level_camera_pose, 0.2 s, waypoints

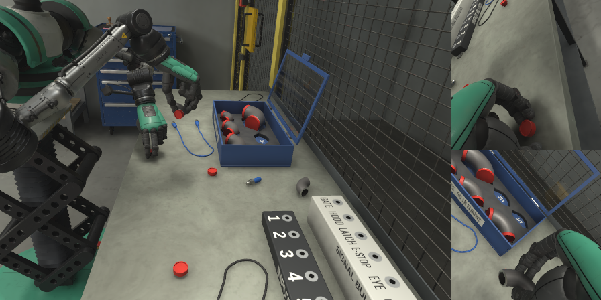R -95 269 760, 0 100 1, 91 0 42, 14, tips 15 31 124, 23 60 125, 7 60 125, -10 43 56, -22 42 51. L -208 447 865, 1 100 0, -46 0 89, 31, tips 15 -24 124, 24 -70 125, 6 -70 125, -10 -40 66, -21 -39 59. Base. Camera 462, 2 45 89, 100 -5 0
R476567440500600501591500542014t500500500i500500500m500500500r500500500l500500500 L448612466501600500454500589031t500500500i500500500m500500500r500500500l500500500 B500500500

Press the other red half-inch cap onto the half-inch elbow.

R476567440500600501591500542001t502527489i498486495m499486493l501499501 L448611466501600501454500589031t500500501m500501500
